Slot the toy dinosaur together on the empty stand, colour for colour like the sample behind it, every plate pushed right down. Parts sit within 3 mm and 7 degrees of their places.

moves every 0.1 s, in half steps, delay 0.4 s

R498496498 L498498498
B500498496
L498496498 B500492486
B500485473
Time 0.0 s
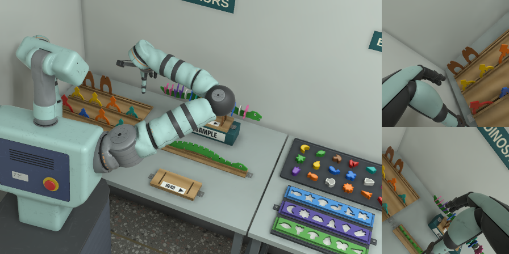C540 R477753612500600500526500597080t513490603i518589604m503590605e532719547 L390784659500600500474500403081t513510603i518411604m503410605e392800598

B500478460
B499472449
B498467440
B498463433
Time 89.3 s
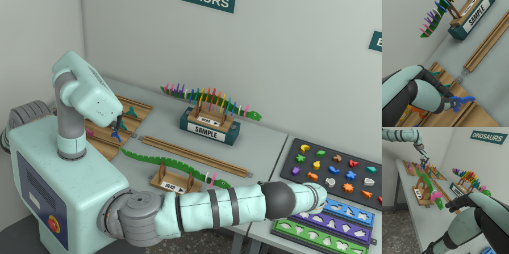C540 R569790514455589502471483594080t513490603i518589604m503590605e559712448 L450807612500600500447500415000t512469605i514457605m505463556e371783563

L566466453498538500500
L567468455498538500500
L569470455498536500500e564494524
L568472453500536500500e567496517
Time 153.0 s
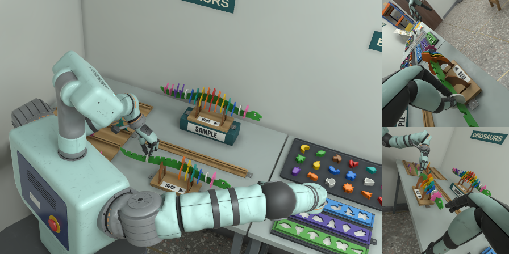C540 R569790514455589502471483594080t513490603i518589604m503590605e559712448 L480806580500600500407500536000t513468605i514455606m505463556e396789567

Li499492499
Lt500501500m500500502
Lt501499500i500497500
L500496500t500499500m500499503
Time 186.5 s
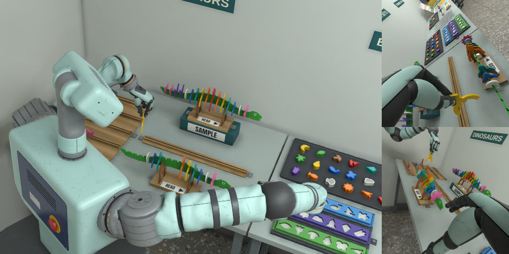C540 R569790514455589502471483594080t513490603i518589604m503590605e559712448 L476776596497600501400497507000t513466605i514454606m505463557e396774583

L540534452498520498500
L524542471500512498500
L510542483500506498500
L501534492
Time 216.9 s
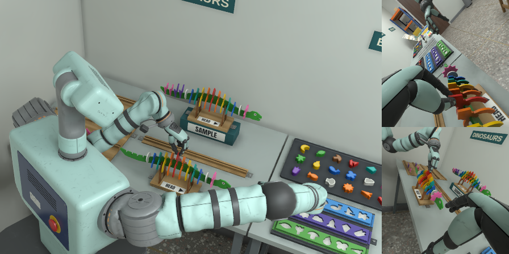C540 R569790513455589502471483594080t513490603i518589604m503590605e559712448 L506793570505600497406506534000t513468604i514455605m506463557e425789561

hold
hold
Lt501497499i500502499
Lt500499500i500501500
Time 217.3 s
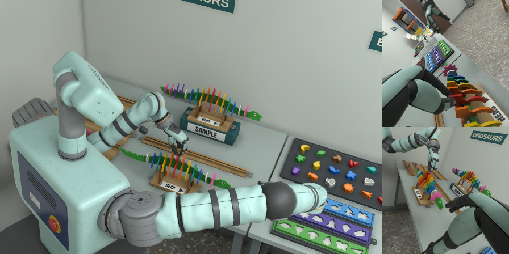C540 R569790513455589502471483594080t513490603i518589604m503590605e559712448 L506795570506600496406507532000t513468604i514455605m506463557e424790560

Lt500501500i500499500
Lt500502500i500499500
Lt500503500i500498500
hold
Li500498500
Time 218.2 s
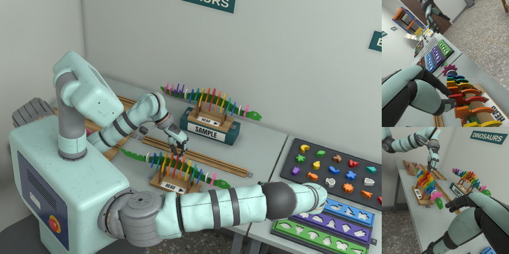C540 R569790513455589502471483594080t513490603i518589604m503590605e559712448 L506795570506600496406507532000t513471604i514452605m506463557e424790560

L492466503500498500500m500500502
L483474506500492500500t500503500i500497500
L469488510500484500500m500500502
L453500514500476502500
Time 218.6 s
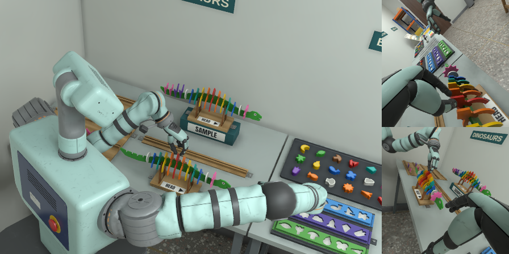C540 R569790513455589502471483594080t513490603i518589604m503590605e559712448 L506793570506600496406507532002t513471604i514450605m506463559e425790560

L440506520500468502500e452520486
L434512523498464502500e447524479
L433516525498464502500e444522475
L433520525500464502500e444520473
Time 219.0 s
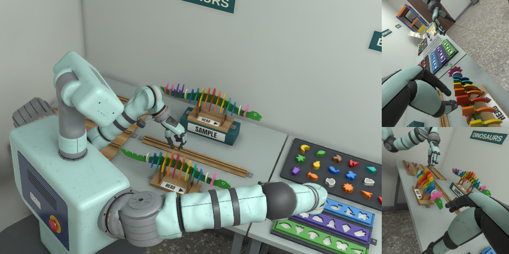C540 R569790514455589502471483594080t513490603i518589604m503590605e559712448 L503788571507600496404507526006t513473604i513448605m506463561e423789563

L433520525500464502500e447518469
L432520523500462502500
L434520523501464504500
L434522523499464504500
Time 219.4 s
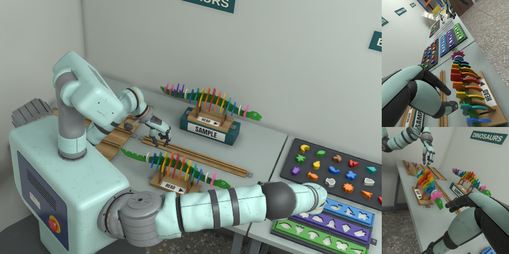C540 R569790513455589502471483594080t513490603i518589604m503590605e559712448 L487791577506600498400506497007t513474604i513447605m506463562e407795557

L434524523498462502500e460512457
L434524523500464502500e463510452
L435524525501464504500e464506456
L433524525501462504500e466504458
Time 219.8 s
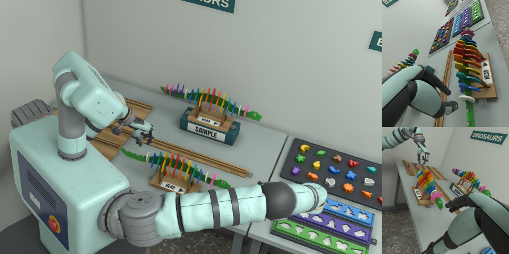C540 R569790513455589502471483594080t513490603i518589604m503590605e559712448 L474796582505600499404505472007t513474604i513447605m506463562e398797551

L432526523500464502500e468504458
L434526523500464502500
L434526523500462502500
L434528523500464502500
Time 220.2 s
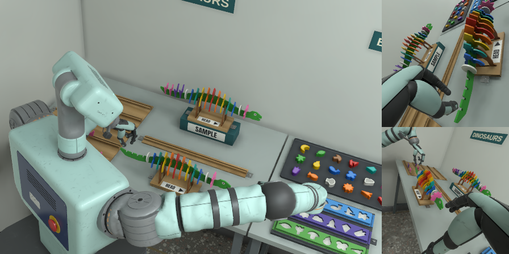C540 R569790513455589502471483594080t513490603i518589604m503590605e559712448 L460802587504600499416503446007t513474604i513447605m506463562e389799541

L434528523501464504500
L442526522501468504500e468490484
L452524518500472502500e465488495
L461520513500480500500
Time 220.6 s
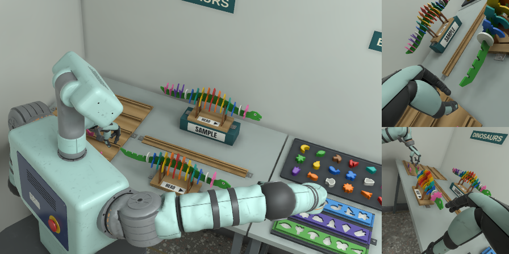C540 R569790514455589502471483594080t513490603i518589604m503590605e559712448 L445808593503600500435502424007t513474604i513447605m506463562e382800531

L475514507500486500500
L486508504
L494502501500498502500
hold
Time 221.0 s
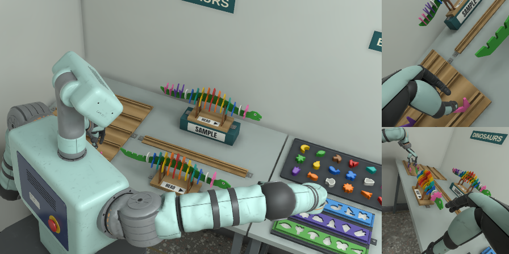C540 R569790513455589502471483594080t513490603i518589604m503590605e559712448 L433814598501600500455500411007t513474604i513447605m506463562e375798527

hold
hold
hold
hold
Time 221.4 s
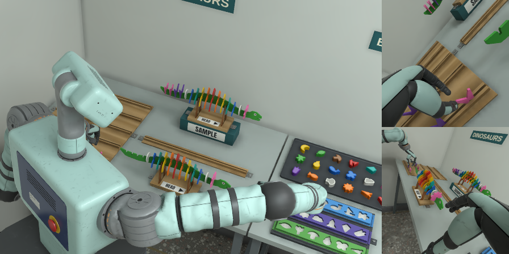C540 R569790514455589502471483594080t513490603i518589604m503590605e559713448 L429817599501600500461500408007t513474604i513447605m506463562e374798525

hold
L500498498
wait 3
L498504500
L498510500t500498500i500502500
L498518498t500499500
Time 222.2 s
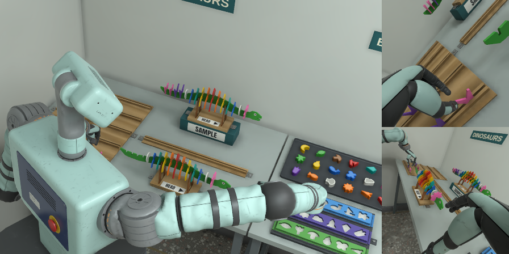C540 R569790514455589502471483594080t513490603i518589604m503590605e559713448 L429817599500600500461500408007t513474604i513447605m506463562e375798525

L500522498t500495499i500505499m500500498
L500520498t500499500i500501500m500501500
L498516498t500497499i500503499m500501500
L498506500t500501501i500500501
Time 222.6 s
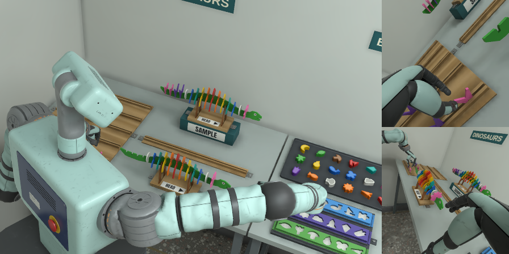C540 R569790514455589502471483594080t513490603i518589604m503590605e559713448 L429819599500600500461500408006t513474604i513448605m506463562e374798524

Lt501500500i500501500
Lt500497500i500504499m500500498
Lt500497500i500503500m500500501
Li500503501
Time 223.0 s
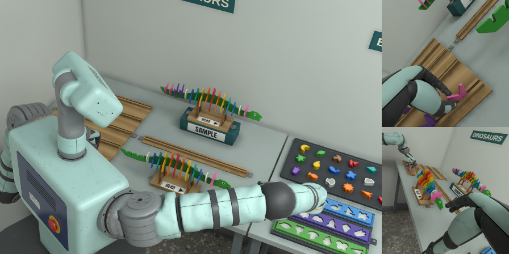C540 R569790514455589502471483594080t513490603i518589604m503590605e559713448 L429824599500600500461500408001t513471604i513451605m506464562e374798523

Lt499497501i500502501
Li501505500
Lt500496500
Lt501497498i501506498m500500499
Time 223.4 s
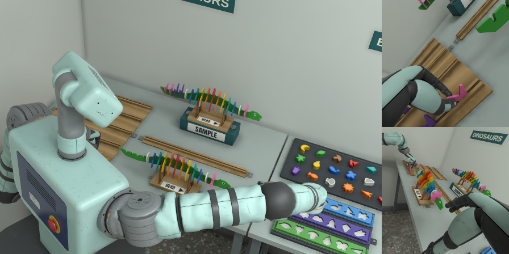C540 R569790514455589502471483594080t513490603i518589604m503590605e559713448 L429824599500600500461500408000t513469604i514453605m506464562e374798523

Lt501495498i501507498m500500497
hold
Lt501493498i501507498m500500497
L498498498m500500497
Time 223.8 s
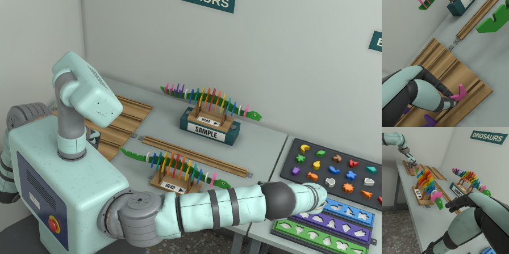C540 R569790514455589502471483594080t513490603i518589604m503590605e559713448 L429823599500600500461500408000t512468605i514455606m506464563e374798523

hold
L498496498
L498482498m500500498
L500464498
L506450497500508500500
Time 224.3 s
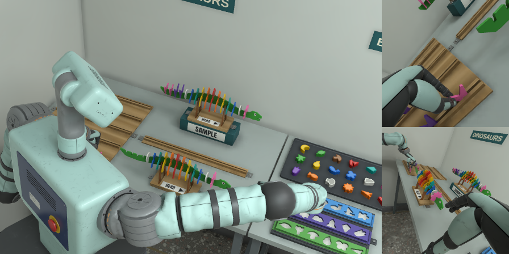C540 R569790514455589502471483594080t513490603i518589604m503590605e559713448 L429824599500600500461500408000t513468604i514456606m506464559e374798523

L512446496500516500500
L519448493500526500500
L527454492500534500500
L529462492500538500500
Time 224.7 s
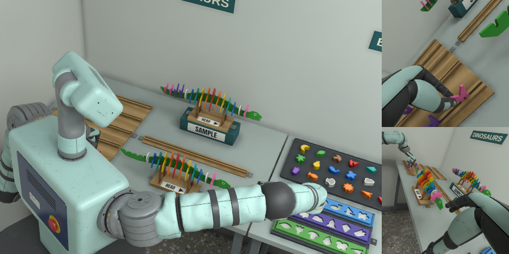C540 R569790514455589502471483594080t513490603i518589604m503590605e559712448 L429820599500600500461500408000t513468605i514456606m506464557e374798524

L529470492500538500500
L531474492500538500500
L531478490500538500500
L531482490500538500500
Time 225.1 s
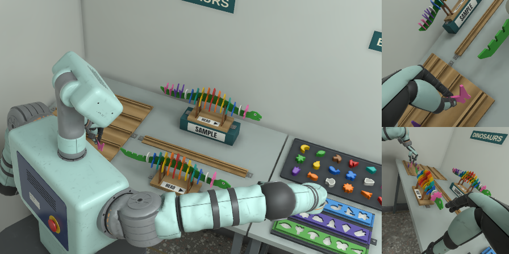C540 R569790514455589502471483594080t513490603i518589604m503590605e559713448 L434809598500600500445500417000t513468605i514456606m506464556e374797532

L529482492500538500500
L529484492500538500500
L529486492500538500500e513490537
L531488492500538500500
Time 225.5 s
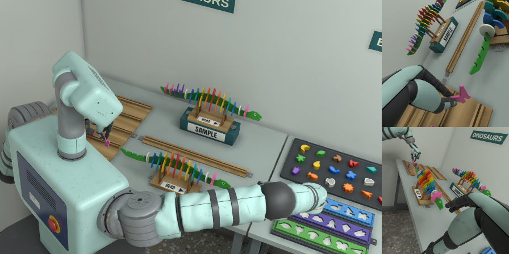C540 R569790514455589502471483594080t513490603i518589604m503590605e559712448 L441804596499600501423500437000t513468605i514456606m506464556e372794542

L531490490500538500500
L529490490500538500500
L529490490500538500500
L531492492500538500500e528494531
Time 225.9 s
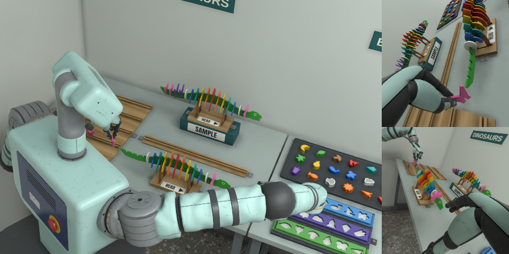C540 R569790514455589502471483594080t513490603i518589604m503590605e559712448 L448801594499600501407499462000t513468605i514456606m506464556e373791551

L531494492502536500500
L531498490502538500500
L529500490500538500500
L527502492500536500500
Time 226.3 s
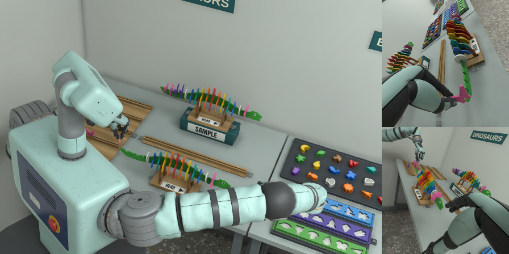C540 R569790514455589502471483594080t513490603i518589604m503590605e559712448 L455799593499600502400499491000t513468605i514456606m506464556e376788560

L525506493500532500500e535498520
L519510493500522500500e529502508
L511510494500514500500e518504502
L503504496
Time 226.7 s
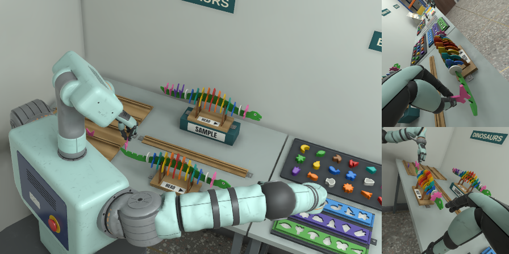C540 R569790514455589502471483594080t513490603i518589604m503590605e559712448 L462799591499600503402498520000t513468605i514456606m506464556e383786566

hold
hold
L498498500
L498498500
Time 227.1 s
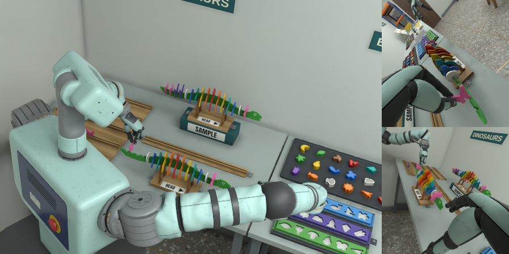C540 R569790514455589502471483594080t513490603i518589604m503590605e559712448 L467802590499600503407498538000t513468605i514456606m506464556e388786569

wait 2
L496500501495498495500
L494502501491494491500
L496508501493494493500
L498514498
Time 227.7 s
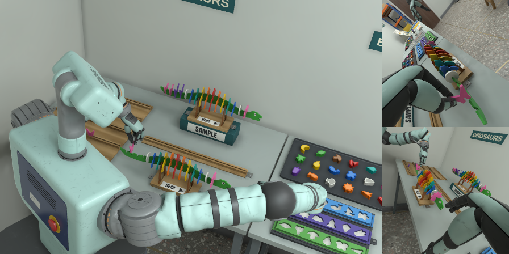C540 R569790514455589502471483594080t513490603i518589604m503590605e559712448 L467802590499600503408498538000t513468605i514456606m506464556e388786568

L498514498
L500512498
L500508498
L500504498
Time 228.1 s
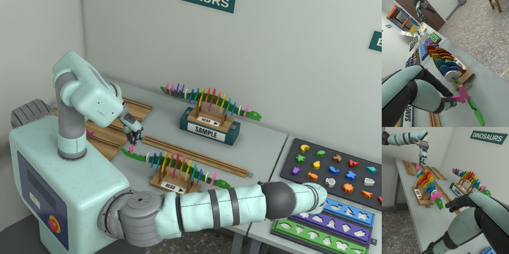C540 R569790514455589502471483594080t513490603i518589604m503590605e559712448 L467803590504600498407504535000t513468605i514456606m506464556e387788566

hold
hold
hold
L498496500
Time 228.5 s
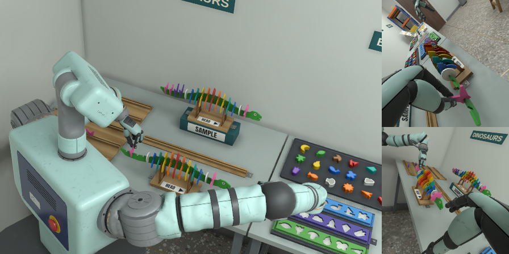C540 R569790514455589502471483594080t513490603i518589604m503590605e559712448 L467807590504600498407504535000t513468605i514456606m506464556e387789564

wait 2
L500502498
L500506498498502500500
hold
L498500498
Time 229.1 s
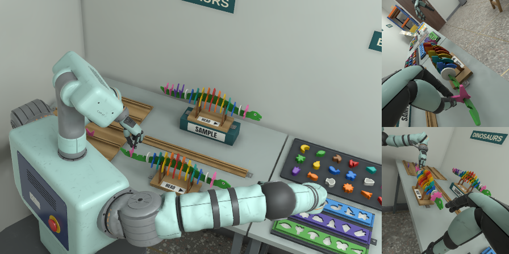C540 R569790514455589502471483594080t513490603i518589604m503590605e559712448 L467807590504600498407504535000t513468605i514456606m506464556e387789564

hold
hold
hold
Lt501496499i500503499
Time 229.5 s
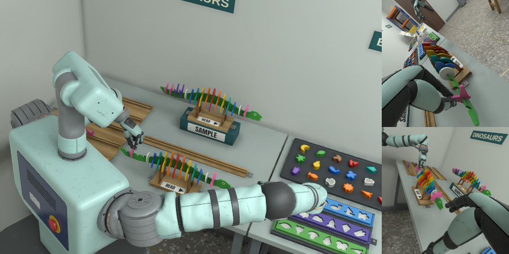C540 R569790514455589502471483594080t513490603i518589604m503590605e559712448 L467808590504600497407504536000t513468605i514456606m506464556e388789564

Lt501500500i500499500
Lt500501500
Lt500502500i500498501
Lt500502500i500497501
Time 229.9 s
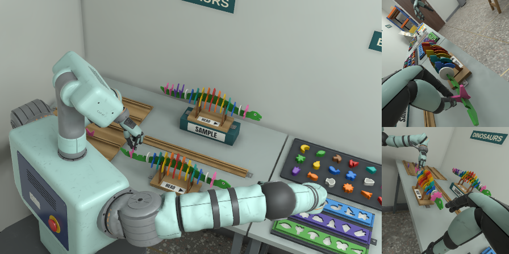C540 R569790514455589502471483594080t513490603i518589604m503590605e559712448 L467808590504600497407504536000t513468605i514456606m506464556e388790564

Lt500502499i499495500
Lt500504500i499493500m500500502
Lt500502500i499495499m500500504
Lt500499500m500500505
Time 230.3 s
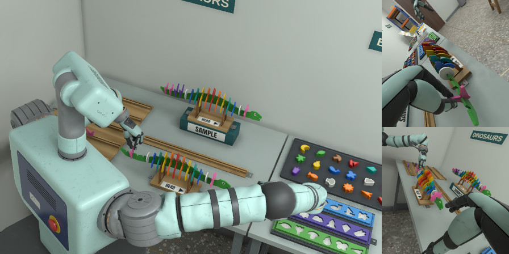C540 R569790514455589502471483594080t513490603i518589604m503590605e559712448 L467808590504600497407504536000t513471605i514455606m506464556e388790564

Lt500499500i500498499
Lt500499500
Lm500500501
L498490498
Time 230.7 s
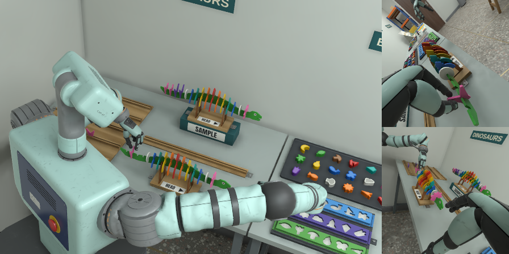C540 R569790514455589502471483594080t513490603i518589604m503590605e559712448 L467808590504600497407504536004t513474605i513451607m506464559e388790564

L498474498
L494464501500494500500e497492510
L484464504500488500500
L473472506500480500500t500502500i500498500
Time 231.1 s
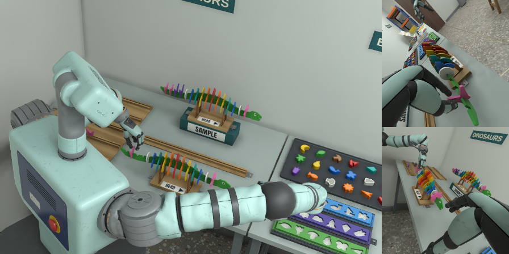C540 R569790514455589502471483594080t513490603i518589604m503590605e559712448 L467808590504600497407504536003t513472605i513449606m506464561e388790564

L461484509500472500500
L451492513500466500500
L448500515500464502500e463508465
L450504515498462502500e468512460
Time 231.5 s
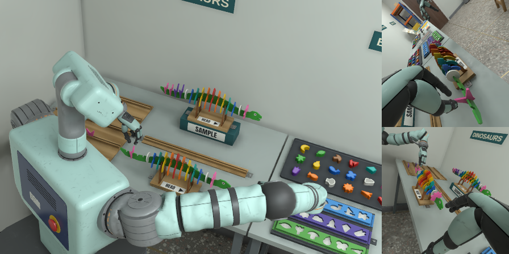C540 R569790514455589502471483594080t513490603i518589604m503590605e559712448 L464801591504600498405504530003t513472605i513449606m506464562e386788566

L450506515498462502500
L449508513500462502500
L451510513500462502500
L449510513500462500500
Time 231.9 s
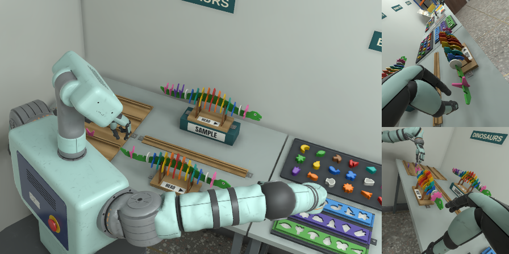C540 R569790514455589502471483594080t513490603i518589604m503590605e559712448 L454801594504600499400504504006t513474605i513448606m506464562e377788560

L450510515500462502500e486512453
L450512515500462502500e492512457
L451512513500464502500e490510459
L451512513500464502500e493508461
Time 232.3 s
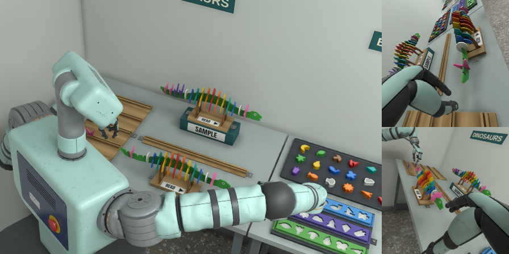C540 R569790514455589502471483594080t513490603i518589604m503590605e559712448 L443803597503600499403503474006t513474605i513448606m506464562e370790551

L450512515500462502500e497508460
L449512513500462502500e501508462
L449514513500462502500
L450514515500462502500
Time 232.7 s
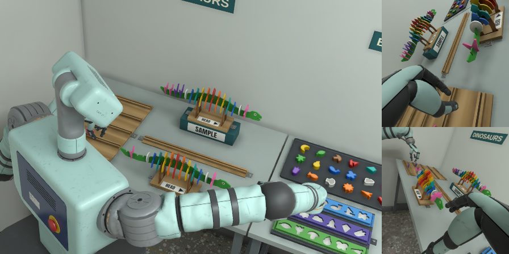C540 R569790514455589502471483594080t513490603i518589604m503590605e559713448 L432806600503600499415502448006t513474605i513448606m506464562e367792541

L450516515500462502500
L453516512500464502500
L457514512500468502500
L465514509500474502500
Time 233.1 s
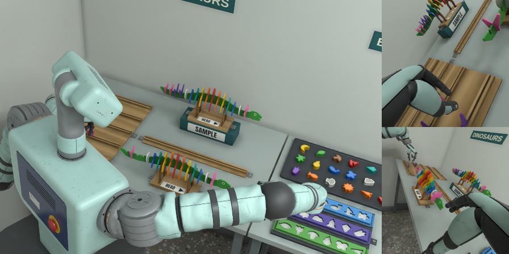C540 R569790514455589502471483594080t513490603i518589604m503590605e559712448 L421810604502600499434501425006t513474605i513448606m506464562e366794532

L476512505500482502500
L486506502500490500500
hold
hold
